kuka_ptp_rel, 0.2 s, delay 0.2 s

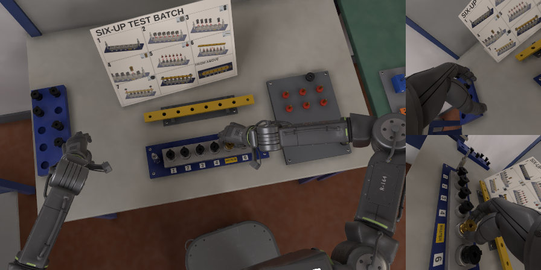R joints 92 44 -114 116 58 -36 39, 472 -70 55, -1 2 -100, 66 75 0, 21, tips 12 22 104, 20 56 105, 6 55 105, -9 36 47, -18 35 43. L joints 103 72 -102 109 70 -60 43, 543 331 183, 0 0 -100, -100 0 0, 52, tips 12 -7 104, 20 -72 105, 5 -72 105, -8 -34 55, -18 -33 50. Torso joints 748. Base. Camera 246 88 1170, 24 -7 -97, -30 -95 0

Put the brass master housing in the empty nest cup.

R: PTP_REL {A1 1.92, A2 0.61, A3 0.30, A4 0.81, A5 2.65, A6 -0.75, A7 -1.28}
R: GRIP(30.7)
R: SET_thumb({thumb_x -0.1, thumb_y -5.0, thumb_z 0.0})
R: SET_index({index_x -0.3, index_y 4.1, index_z 0.1})
R: SET_middle({middle_x 0.0, middle_y 5.0, middle_z 0.1})
R: SET_little({little_x -0.3, little_y 0.0, little_z 1.0})
L: GRIP(52.4)
